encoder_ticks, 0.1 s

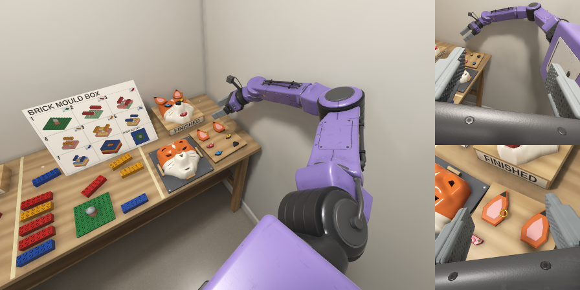R joints 120 76 34 70 -9 -45 116, 598 -546 173, 68 36 -64, 48 -88 2, 84. L joints 146 106 64 121 143 90 -84, 330 258 508, 0 -100 -7, -100 0 -1, 94. Torso joints 806. Base. Head -45 48. Camera 106 -55 700, 48 -47 -74, -70 -71 0
3414,2913,2440,2843,1947,1534,3366,84,3706,3253,2774,3423,3670,3077,1092,94,806,0,0,2048,1540,2594

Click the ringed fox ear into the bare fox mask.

3337,2898,2460,2807,2017,1576,3306,84,3707,3252,2774,3426,3671,3073,1095,94,806,0,0,2049,1541,2594
